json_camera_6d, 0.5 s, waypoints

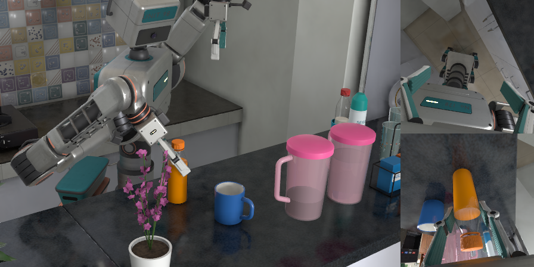R -56 81 1557, 52 69 50, -33 -38 86, 53. L 62 -269 1957, -3 92 39, -18 38 -91, 144. Camera 793, 3 -92 -39
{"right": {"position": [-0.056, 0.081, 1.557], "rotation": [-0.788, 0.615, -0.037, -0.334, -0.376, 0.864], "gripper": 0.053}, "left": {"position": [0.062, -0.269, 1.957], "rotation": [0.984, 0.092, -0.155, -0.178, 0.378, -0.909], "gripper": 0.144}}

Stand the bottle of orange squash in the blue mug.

{"right": {"position": [-0.055, 0.039, 1.540], "rotation": [-0.788, 0.614, -0.037, -0.334, -0.376, 0.864], "gripper": 0.048}, "left": {"position": [0.062, -0.269, 1.957], "rotation": [0.984, 0.093, -0.155, -0.178, 0.378, -0.909], "gripper": 0.144}}
